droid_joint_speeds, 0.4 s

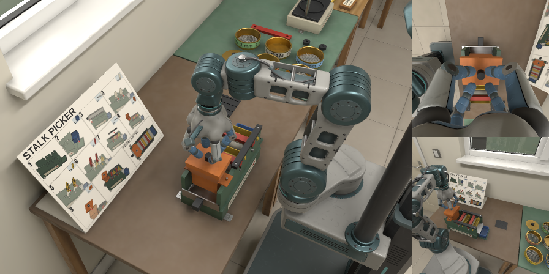R joints -63 49 -17 114 0 82 60, 375 211 236, 0 0 -100, 71 -70 0, 34, tips 0 -26 157, 26 0 157, 0 27 158, -27 0 157. Torso joints 507. Camera 43 846 1115, 31 -58 -75, -88 -47 0

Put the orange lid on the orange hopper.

[0.08, -0.13, 0.03, -0.57, 0.05, 0.54, 0.00, 0.79, 0.000, 0.000, 0.000, 0.000, 0.000, 0.000, 0.000, 0.000, 0.000, 0.003, 0.000, 0.000, 0.000]
